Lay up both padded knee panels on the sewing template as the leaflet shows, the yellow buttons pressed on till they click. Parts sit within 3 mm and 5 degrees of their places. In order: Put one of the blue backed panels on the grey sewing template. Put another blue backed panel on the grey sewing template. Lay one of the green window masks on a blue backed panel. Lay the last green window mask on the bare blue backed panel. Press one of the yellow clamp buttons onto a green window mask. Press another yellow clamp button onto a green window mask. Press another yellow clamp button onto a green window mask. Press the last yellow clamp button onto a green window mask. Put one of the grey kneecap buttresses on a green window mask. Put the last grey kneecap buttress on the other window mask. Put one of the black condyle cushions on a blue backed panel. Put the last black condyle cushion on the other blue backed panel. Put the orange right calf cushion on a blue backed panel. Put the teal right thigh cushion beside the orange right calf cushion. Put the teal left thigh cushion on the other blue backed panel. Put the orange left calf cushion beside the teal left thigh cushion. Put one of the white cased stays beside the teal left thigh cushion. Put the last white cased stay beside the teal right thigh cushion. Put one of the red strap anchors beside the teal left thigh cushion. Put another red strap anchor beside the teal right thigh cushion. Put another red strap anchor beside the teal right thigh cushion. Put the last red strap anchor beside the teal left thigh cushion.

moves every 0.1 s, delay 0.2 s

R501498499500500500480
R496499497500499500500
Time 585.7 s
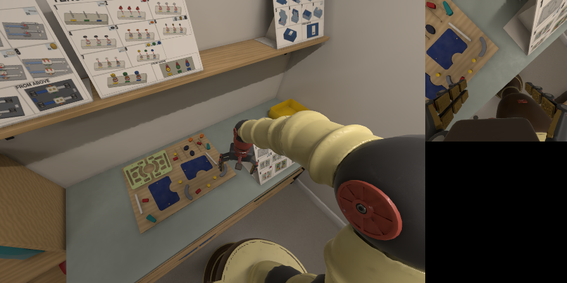C550 R530665342500600500598500481132e546532261

R489500496500497500500
R478502493500494500500
R467503490500491500500
R456505487500489501500
R447506485500487501500
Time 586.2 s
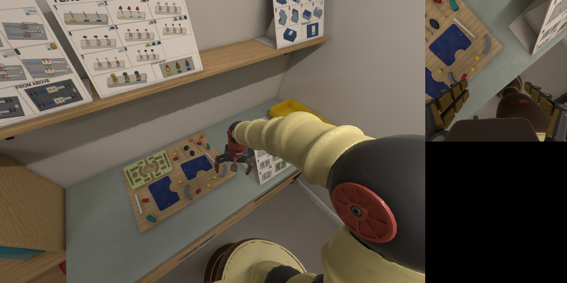C550 R523666341500600500599500487126e545533261

R443508484500485501500
R441508483500484501500
R441509483500485501500
R441509483500485502500
R442510483500486502500
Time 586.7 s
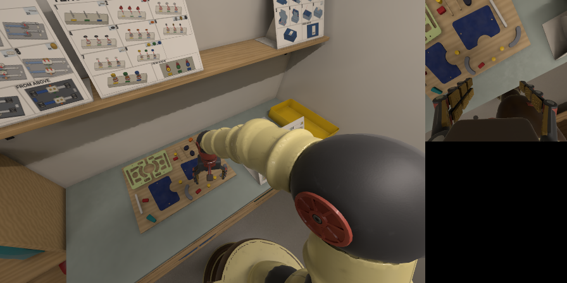C550 R495670333501600500599499512112e536534263

R442511483500486502500
R442512483500487502500
R441512484500487502500
R441513484500488502500
R442515484499489501500
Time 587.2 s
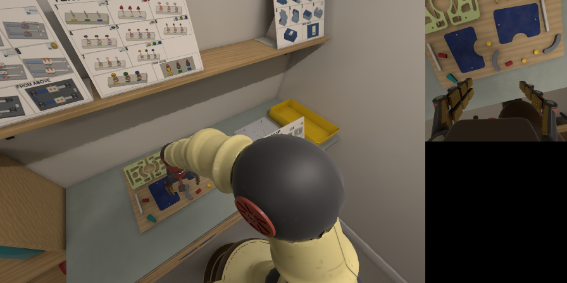C550 R462677324501600501592499538112e518540268

R443517484499489501500
R443519484500489502500
R447521485500491502500
R453522486500492502500
R463522489500494502500
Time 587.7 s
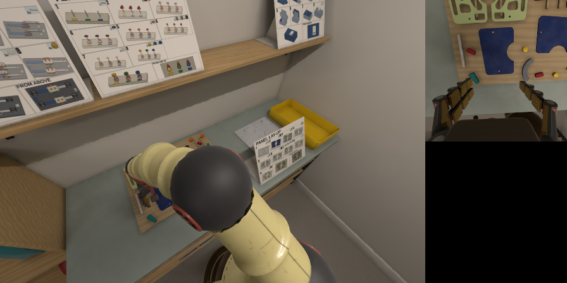C550 R435686317501600500584499554112e503549270

R473522492500496502500
R484519495500498501500
R492514497
R498507499500499501500
R501502499
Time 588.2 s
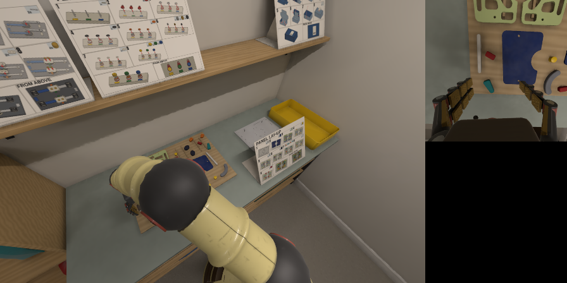C550 R420698312501600500580499560112e488560273

hold
hold
hold
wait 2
R501497499
hold
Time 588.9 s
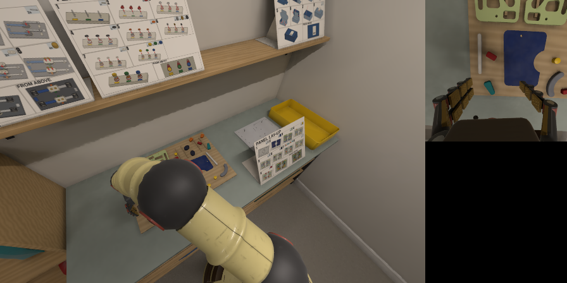C550 R419699312500600500579500561112e487561273

R501497498
hold
hold
B501500500
B507498500
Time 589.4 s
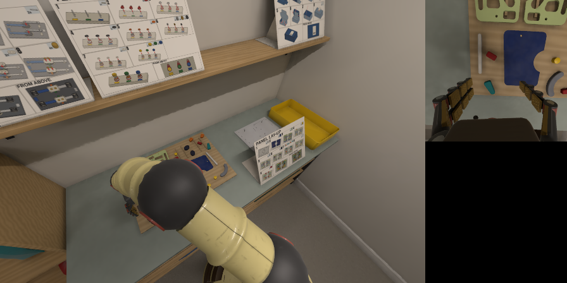C550 R419698312500600500579500561112e487560273

B517496500
B527494500
R503498502500500501500 B534492500
R502499502 B537492500
B535492500
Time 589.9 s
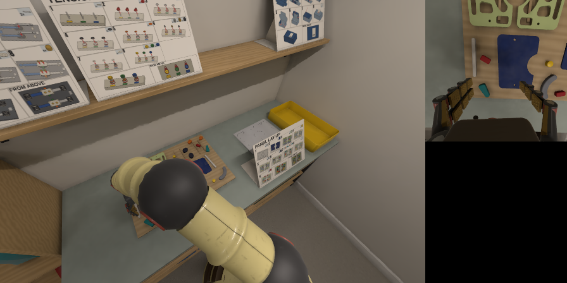C550 R420698313500600500579500561112e487560272

B528493500
B519496500
hold
hold
hold
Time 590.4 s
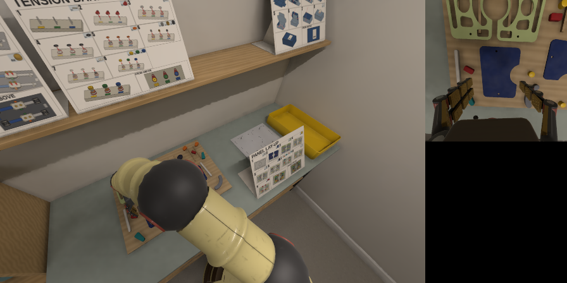C550 R419698311500600500579501561112e487560270

hold
hold
R502506501
R501514501
R501523500
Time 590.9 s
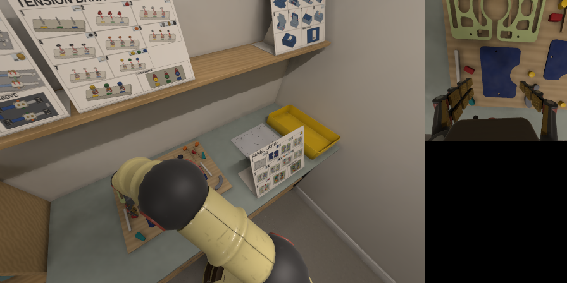C550 R419699313500600500579500561112e488560273

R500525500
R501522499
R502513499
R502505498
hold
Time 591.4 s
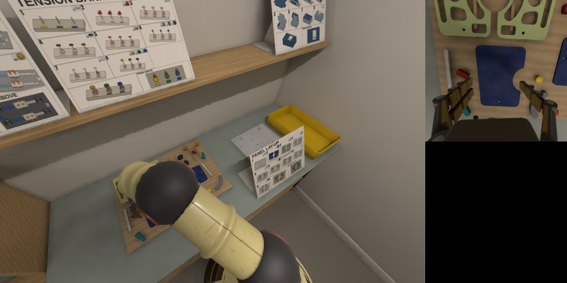C550 R419710313500600500579500561112e484566275

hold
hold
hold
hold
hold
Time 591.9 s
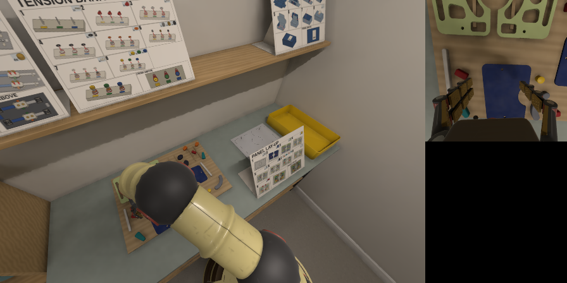C550 R419712313500600500579500561112e483567276

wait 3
R512501491
R523503482
R527504479
R522502482500499500500
R516504487
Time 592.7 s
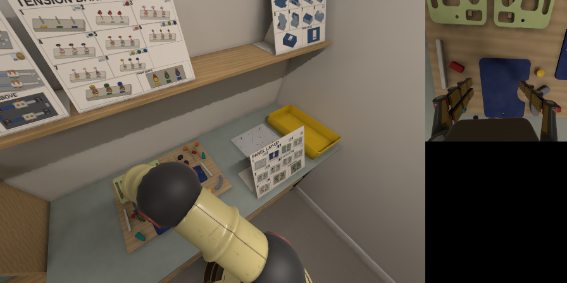C550 R426713308500600500579500561112e485565274

R509505492
R505507496
R502508498
R501506498
R501503498
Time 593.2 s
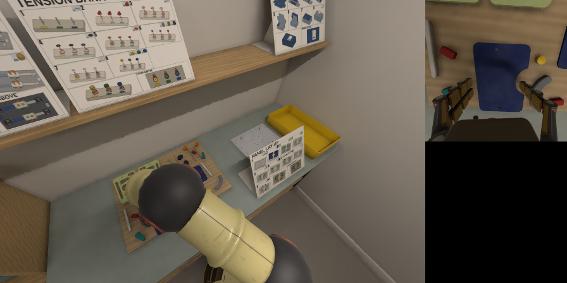C550 R431717304500600500579500562112e486564273

R501501499
R501500499
hold
R501499499
hold
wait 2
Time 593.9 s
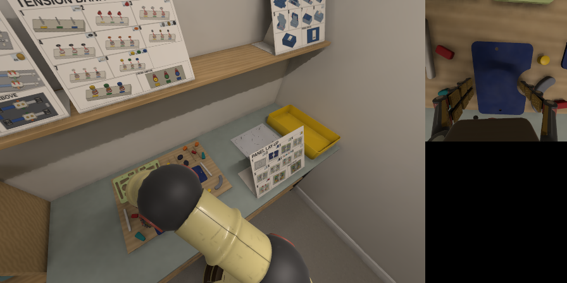C550 R431719304500600500579500562112e485565273

hold
R501499499
hold
hold
hold
hold
hold
R501498499500500500479
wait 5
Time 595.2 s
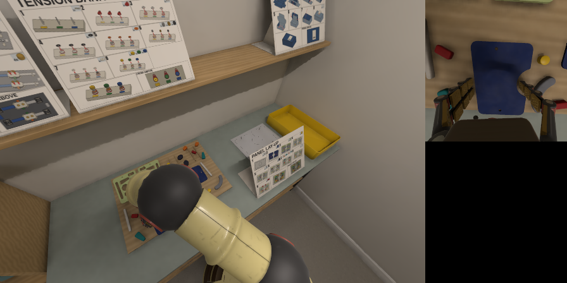C550 R431719304500600500579500562104e485566273

hold
hold
R501498499
R501495499
R501490500
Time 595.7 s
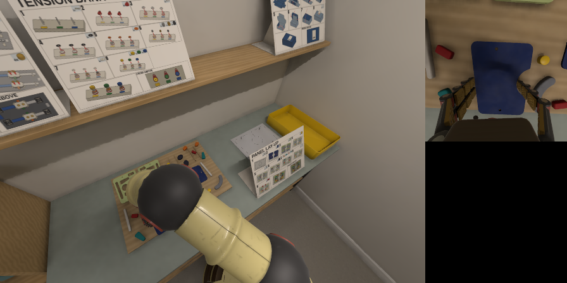C550 R431719304500600500579500562101e485566274

R502484501
R507481506500502500500
R513481514500503500500
R522482524500504500500
R529483532500504500500
